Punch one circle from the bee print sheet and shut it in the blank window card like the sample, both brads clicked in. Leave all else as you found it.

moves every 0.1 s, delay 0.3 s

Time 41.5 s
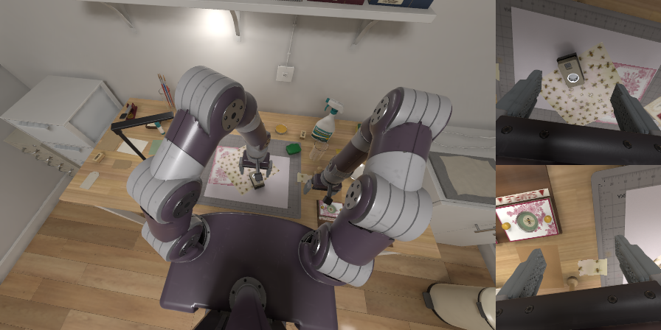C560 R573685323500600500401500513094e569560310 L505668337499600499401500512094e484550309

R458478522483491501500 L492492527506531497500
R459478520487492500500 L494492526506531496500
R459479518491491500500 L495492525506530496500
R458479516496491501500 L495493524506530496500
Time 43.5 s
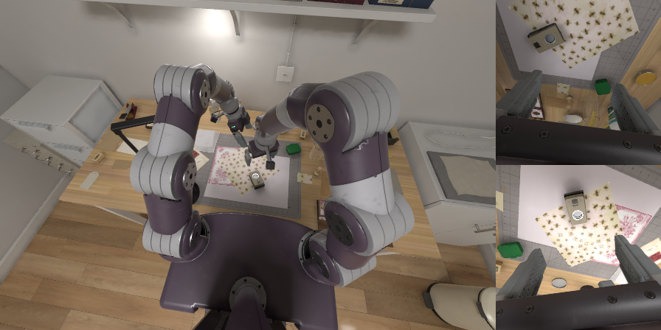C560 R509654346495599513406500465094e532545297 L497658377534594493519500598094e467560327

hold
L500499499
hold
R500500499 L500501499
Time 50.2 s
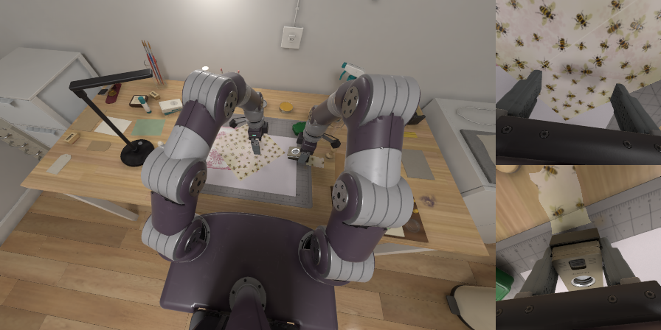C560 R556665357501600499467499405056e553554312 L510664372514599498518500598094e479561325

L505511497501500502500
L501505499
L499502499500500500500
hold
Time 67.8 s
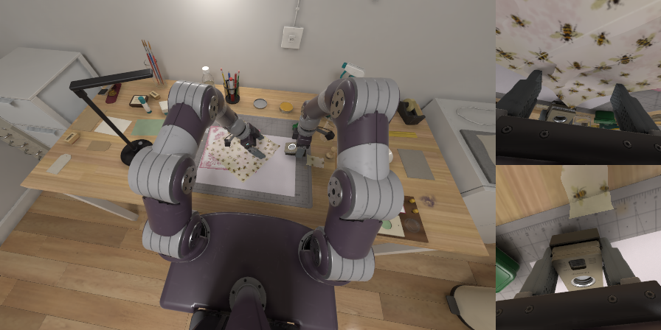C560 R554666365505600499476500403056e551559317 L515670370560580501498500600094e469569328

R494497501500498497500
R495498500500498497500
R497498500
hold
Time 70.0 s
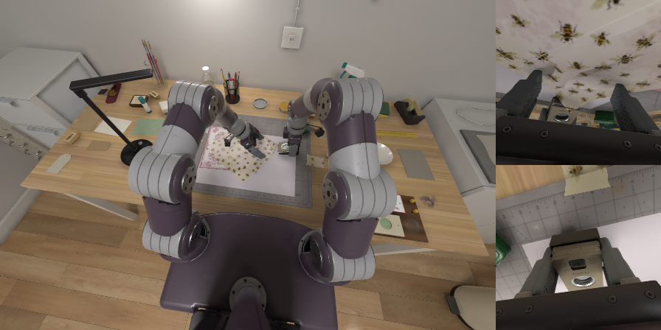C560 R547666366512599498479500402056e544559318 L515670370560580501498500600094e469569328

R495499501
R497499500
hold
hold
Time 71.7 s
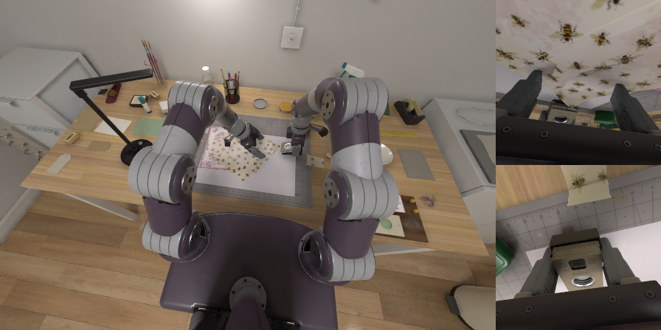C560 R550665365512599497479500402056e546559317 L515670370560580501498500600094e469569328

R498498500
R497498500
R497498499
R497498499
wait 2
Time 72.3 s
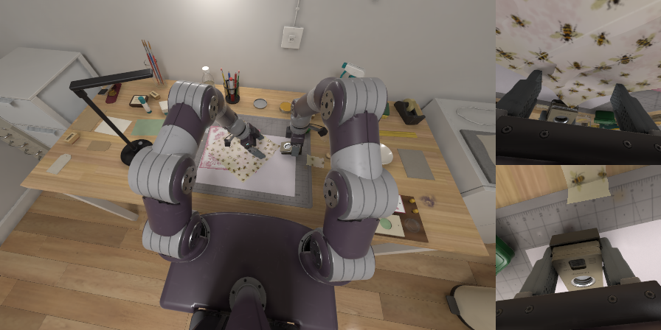C560 R549665366512599497479500402056e546559317 L515670370560580501498500600094e469569328

hold
R498499499
R497499499
hold
hold
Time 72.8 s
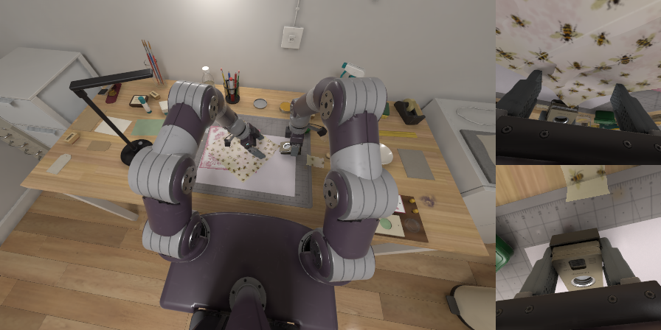C560 R549664365512599497479500402056e546559317 L515670370560580501498500600094e469569328

hold
R499498500500500497500
R499496500499500494500
R499496500499500493500
R499496500499500494500
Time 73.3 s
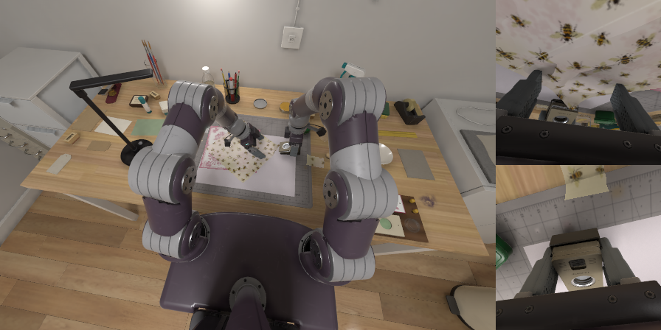C560 R548665365512599497479500402056e545559317 L515670370560580501498500600094e469569328

R499496499499500494500
R499496499499500494500
R499497499499500496500
hold
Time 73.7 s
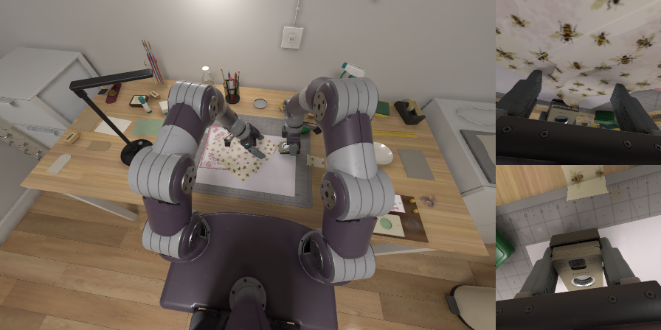C560 R547663366521598496479500402056e542560318 L515670370560580501498500600094e469569328

hold
R502501499501500503500
R504503499502500506500
R505503500502500508500
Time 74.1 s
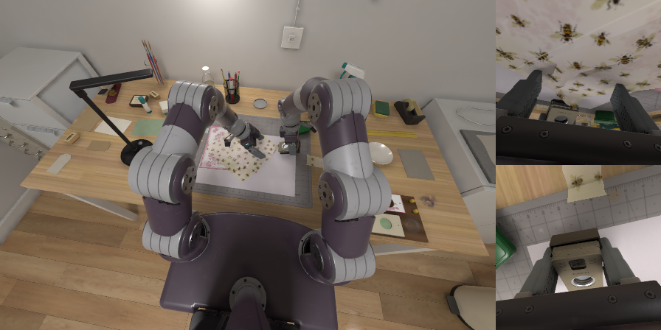C560 R547662365526596494479500402056e540560318 L515670370560580501498500600094e469569328

R505502499501500508500
hold
hold
hold
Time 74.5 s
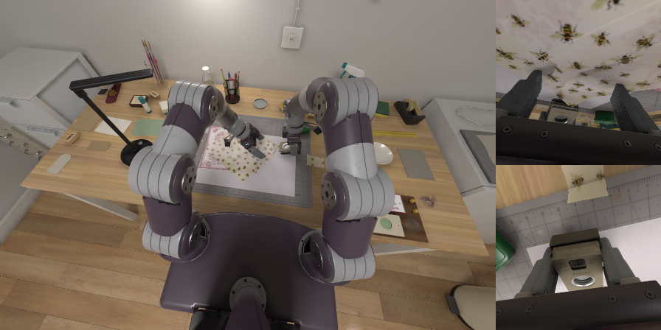C560 R549664366519598496479500402056e543559318 L515670370560580501498500600094e469569328

R499500500
R499501499
R499500499501500501500
hold
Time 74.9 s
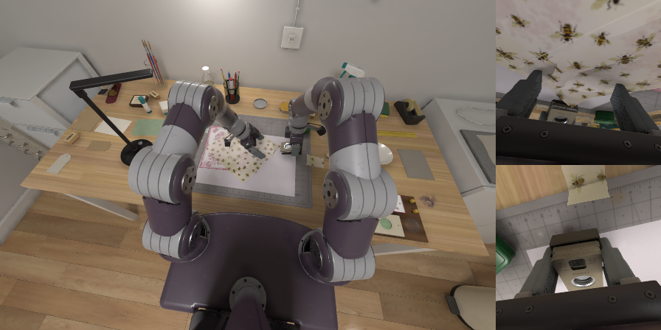C560 R549664365515599497479500402056e545559317 L515670370560580501498500600094e469569328

R500499499500500500500
hold
hold
hold
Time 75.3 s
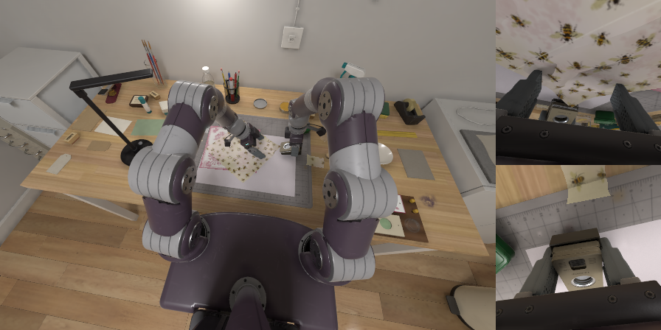C560 R549665365515599497479500402056e545559317 L515670370560580501498500600094e469569328

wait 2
R499499499
hold
R498499500
hold
R498498499
hold
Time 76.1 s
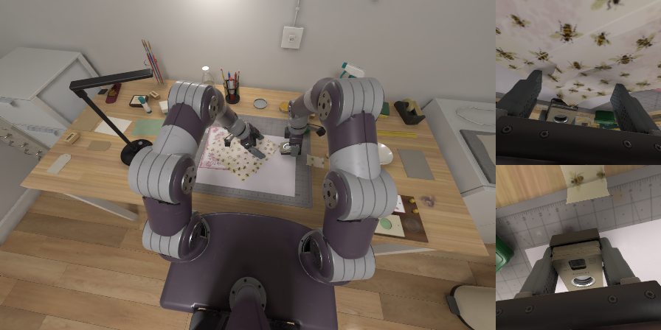C560 R549665365515599497479500402056e545559317 L515670370560580501498500600094e469569328

hold
hold
R500497500499500496500
R500495500498500492500
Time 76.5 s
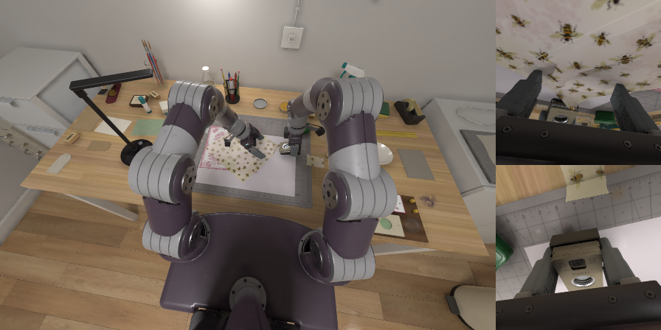C560 R548664365515599497479500402056e544559317 L515670370560580501498500600094e469569328

R500494500498500491500
R501495500499501492500
R501496500499500495500
hold
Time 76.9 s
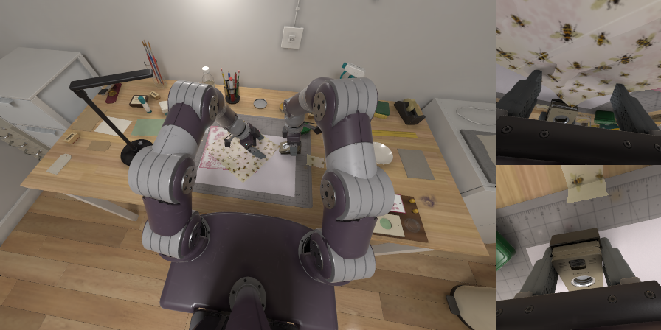C560 R548664365521598495479500402056e542560318 L515670370560580501498500600094e469569328

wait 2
R499499500
hold
R498500500
R498501499
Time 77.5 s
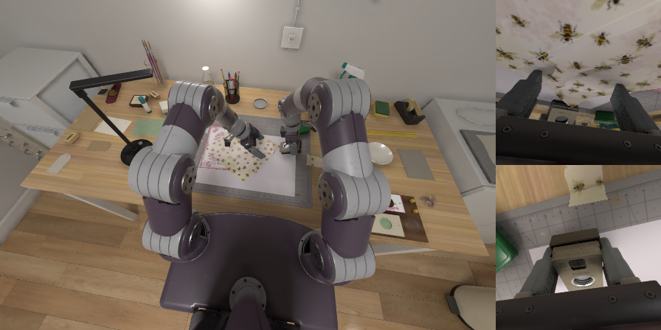C560 R548662366528596494479500402056e540561318 L515670370560580501498500600094e469569328

R498501499
R498500500
hold
R499499500
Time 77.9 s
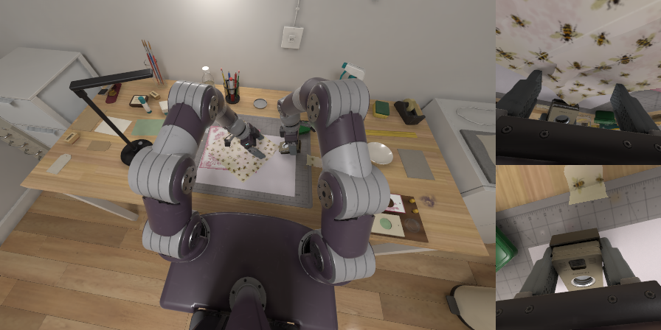C560 R548663366528596494479500402056e540561319 L515670370560580501498500600094e469569328

hold
hold
R501500499501500502500
R503501499502500504500
R503502499502500506500
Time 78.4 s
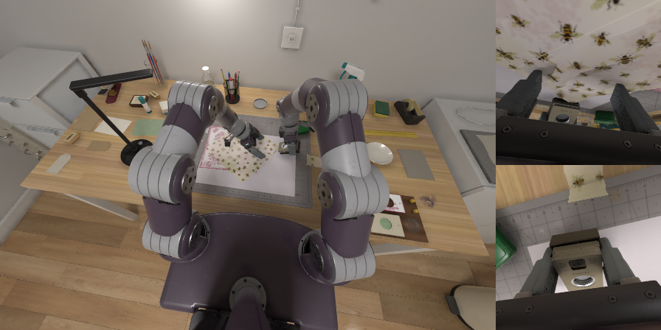C560 R547663366528596494479500402056e540561319 L515670370560580501498500600094e469569328

R503502499501500506500
R503501499501500506500
R503501499502500506500
R503502498502500505500
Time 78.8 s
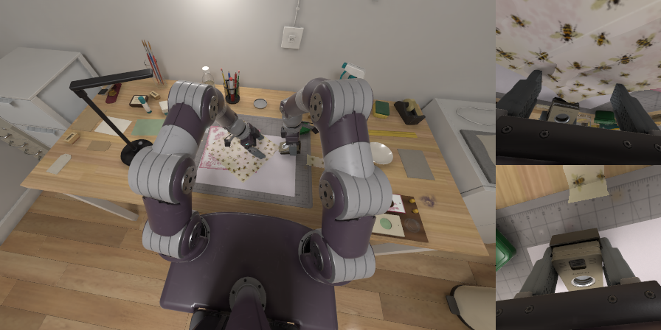C560 R548664366524597495479500402056e542560318 L515670370560580501498500600094e469569328

R503502498501500505500
hold
hold
hold
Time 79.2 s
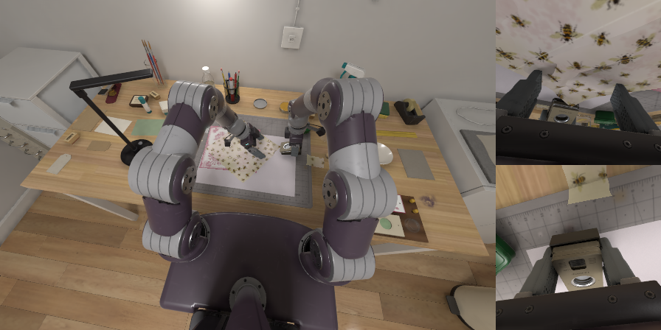C560 R549665366515599498479501402056e545559318 L515670370560580501498500600094e469569328

R499499499
R498499499500500501500
R497499499
R497498499
R497498499
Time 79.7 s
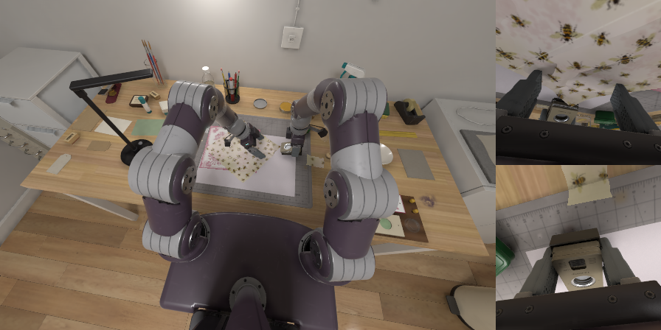C560 R550666366512599498479501402056e546559318 L515670370560580501498500600094e469569328

R497499499
R496500500
R495500501
R494500501
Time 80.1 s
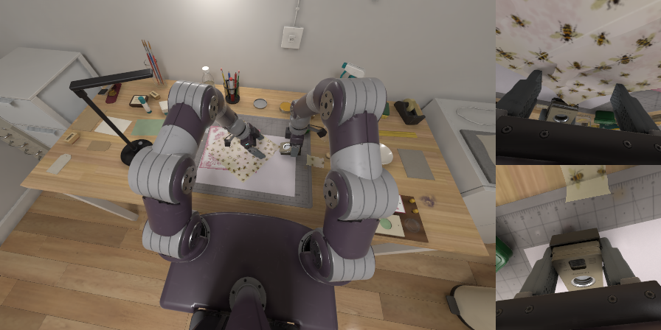C560 R548665365511599498479500402056e546559317 L515670370560580501498500600094e469569328

R495500500
R495500500
R495499501
R494499501
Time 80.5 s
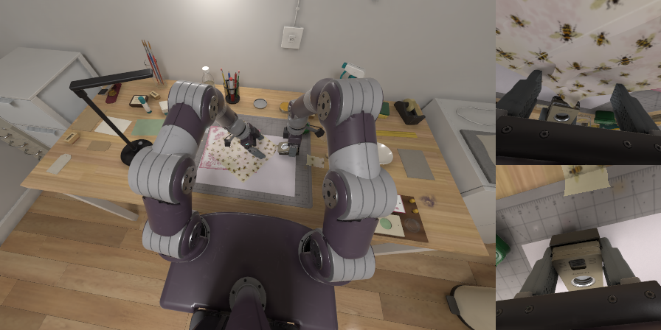C560 R546666366512599498479500402056e544560318 L515670370560580501498500600094e469569328

R495499500
R497499500
hold
hold
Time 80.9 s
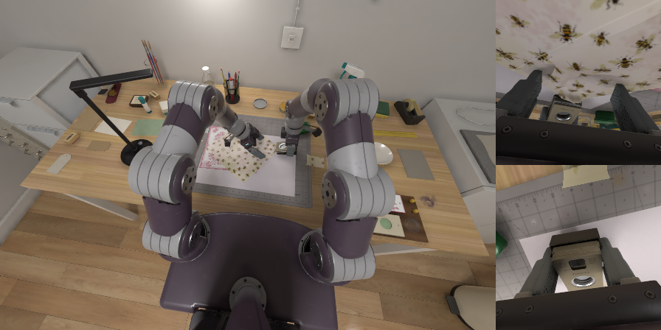C560 R544666366512599498479500402056e543560318 L515670370560580501498500600094e469569328

hold
R504499499
R508499498
R510499498
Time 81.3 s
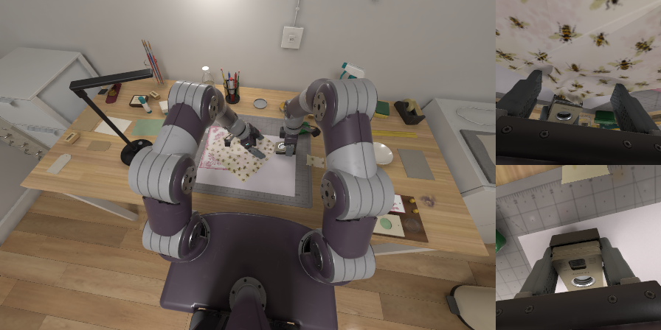C560 R543666366511599498479500402056e543560318 L515670370560580501498500600094e469569328

R510499498
R510498498
R509498498
R509499498
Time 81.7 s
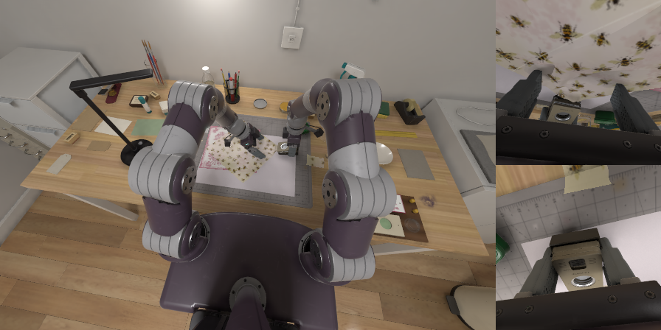C560 R547666366511599498479500402056e544560318 L515670370560580501498500600094e469569328

R509499498
hold
hold
hold
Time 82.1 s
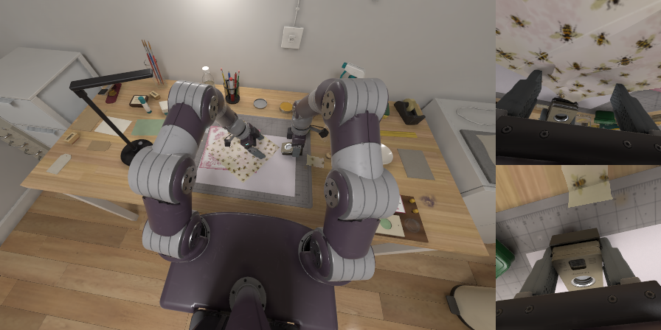C560 R551666365511599498479500402056e547559318 L515670370560580501498500600094e469569328

R500499500
L500502499501500501492
L500503499
L500503500
hold
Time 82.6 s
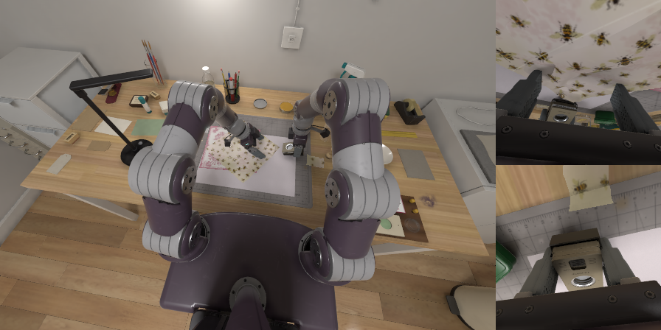C560 R552666365511599498479500402056e547559318 L515670370560580501498500600094e469569328

hold
L500504500502500500500
hold
hold
L500503500
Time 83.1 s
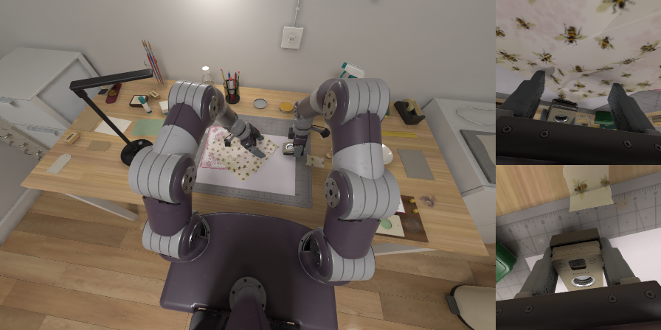C560 R552666366511599498479500402056e547559318 L515670370560580501498501600086e469569329

hold
hold
R496492500500500501500
R491488502500500503500
R484493505501499507500
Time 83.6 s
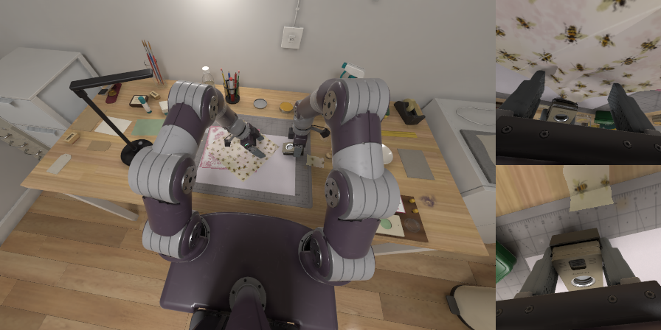C560 R552666366511599498479500402056e547559318 L515670370560580501498501600086e469569329

R478500508502498511500
R475503509503497512500
R475503509503497512500
R479505507502498510500
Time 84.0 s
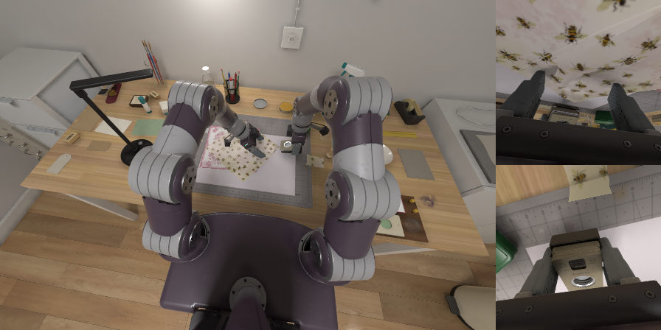C560 R548663367506600498480500402056e547558317 L515670370560580501498500600086e469569329

R485508505502499508500
R493509503501499505500 L500504500
R499510500
R501508499 L500503500
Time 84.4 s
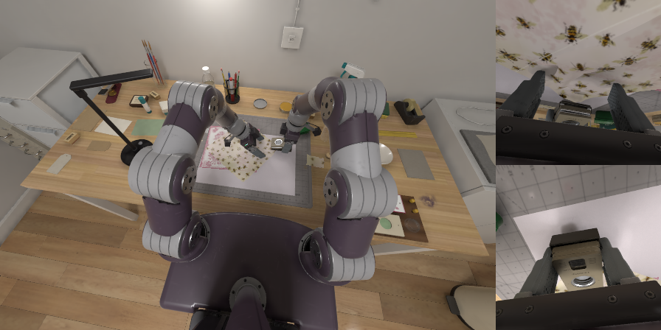C560 R539665370492600501483500401056e546560319 L515670370560580501498501600086e469569329

R501504500
R501502500
R500502499
R500501499
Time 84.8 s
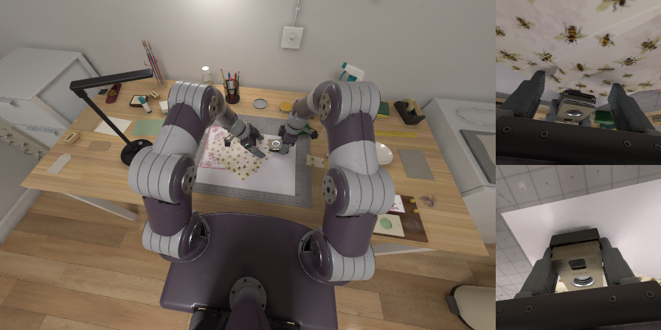C560 R536669371486599502484500401056e547563321 L515670370560580501498501600086e469569329

hold
hold
hold
hold
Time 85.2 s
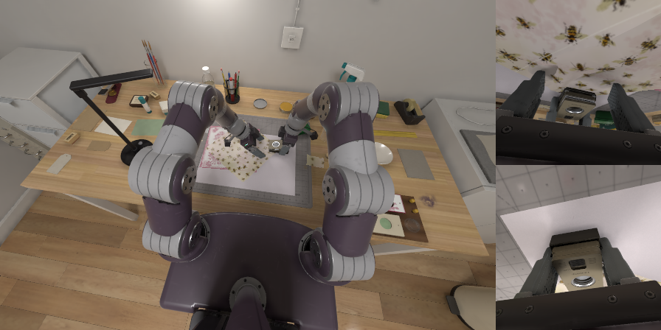C560 R536670371486599502484500401056e547564321 L515670370560580501498501600086e469569329

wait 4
R500493499
R502487499
R509487498500500498500
R517490496499500496500
R522493494499500494500
R525494494499500493500
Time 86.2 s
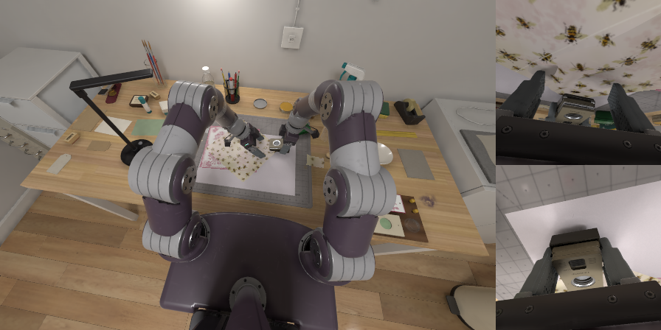C560 R537667371487599502484500401056e547562320 L515670370560580501498501600086e469569329

R525495494499500493500
R524496494499500494500
R518502495499500495500 L500504500
R511507497
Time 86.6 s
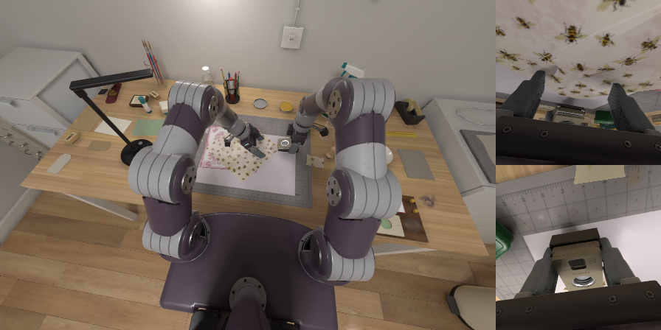C560 R547664369495600501484500401056e550559318 L515670370560580501498501600086e469569329

R505506499500500498500
hold
R500499499
L500503500
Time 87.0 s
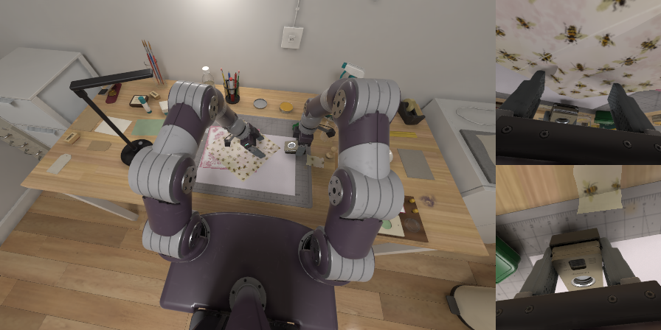C560 R554666367501600500484500401056e552560318 L515670371560580501498501600086e469569329

L500502500502500501490
R499498500 L501496499502500502490
R498497500500499500500 L502490499501500505496
R497496500500498500500 L503491499500500514500
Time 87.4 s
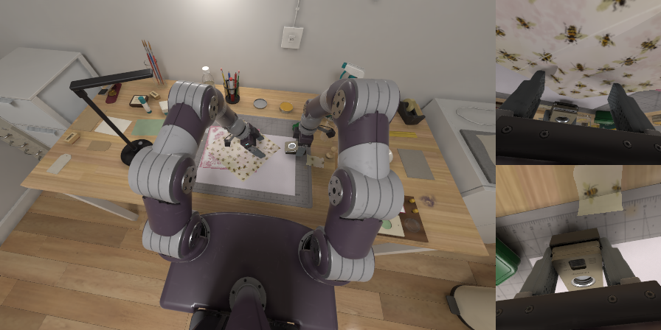C560 R554666367502600500485500401056e552560318 L515670371560580501498501600086e469569329

R497496500500497500500 L503497498500500523500
L504499500500500527500
L504500500500500528500
R500499499 L503501501501500528500
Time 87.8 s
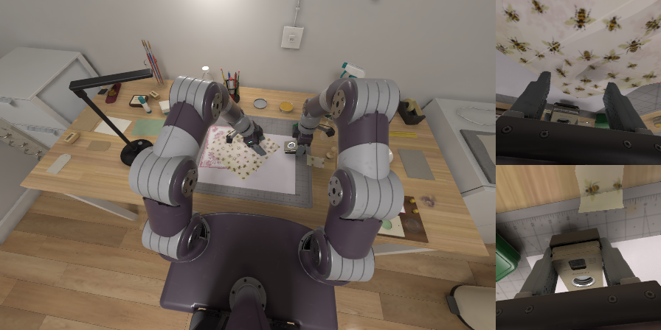C560 R553665367502600500487500401056e552559317 L516667370547588501498500600072e472565326

L501502501501499526500
L500506501501499516500
L501511500
L500510500
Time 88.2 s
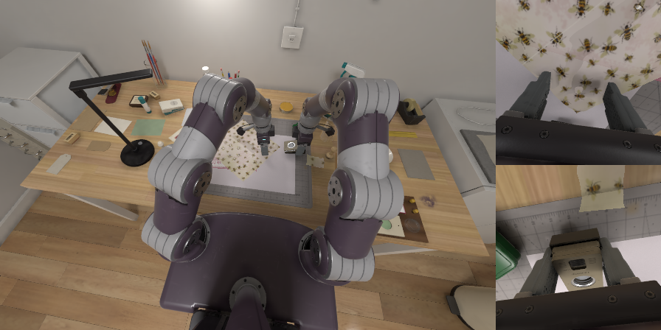C560 R553665367502600500488500401056e551559317 L517668370509600501499500600072e484563325

L499506500
hold
hold
hold
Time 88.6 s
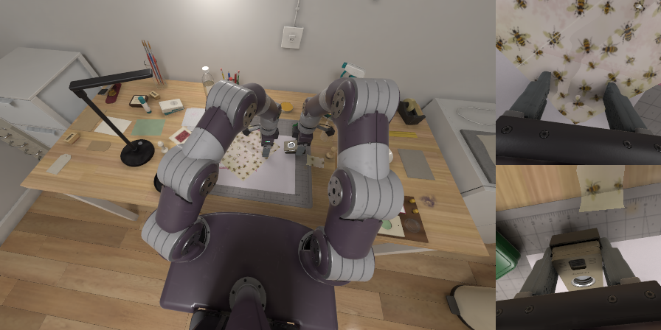C560 R553665367502600500488500401056e551559317 L517672371500600501498499600072e490568326

L499502499
L499503499
hold
L499504499
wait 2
L499505499501500501493
hold
L499504500
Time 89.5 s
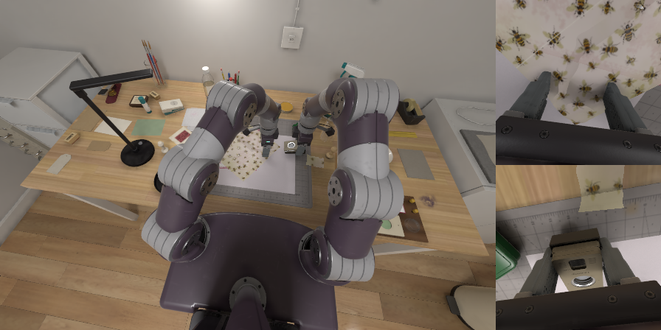C560 R553665367502600500488500401056e551559318 L517672371500600500498500600072e490568326

hold
L499504499502500500497
L499504499502500500509
hold
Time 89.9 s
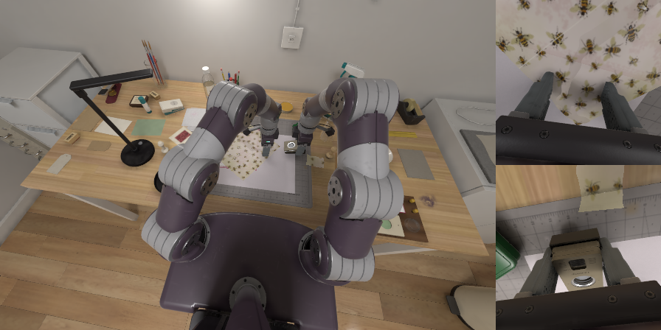C560 R553665367502600500488500401056e551559318 L517672371499600500498500600066e490569326

hold
L499504499501500496500
L499503499501500490500
L499503499501500485500
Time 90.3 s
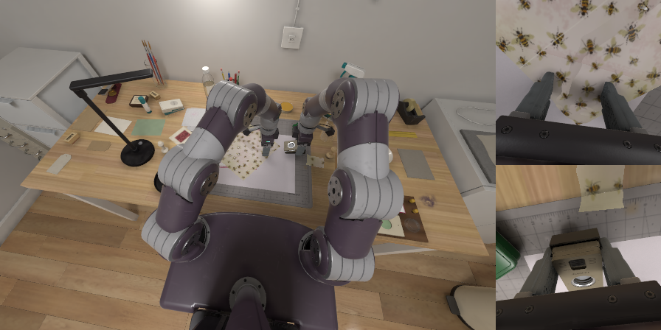C560 R553665367502600500488500401056e551559318 L517672371499600501499499600064e490568326

L499503499501500483500
L498503499502500482500
L498504499502500482500
L499504499501500483500
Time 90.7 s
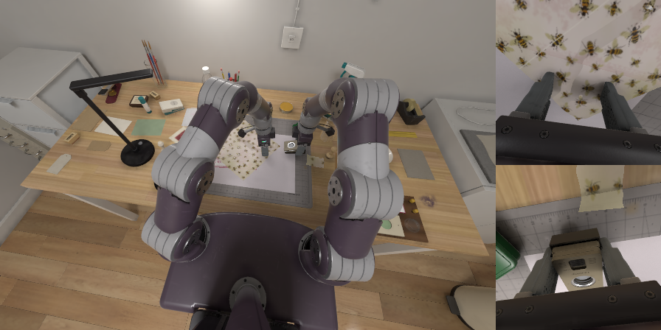C560 R553665367502600500488500401056e551559318 L517671371516599500499500600065e486566327

L498505499501500483500
L498505499502500483497
L498505499502500483500
L499505500502500487500
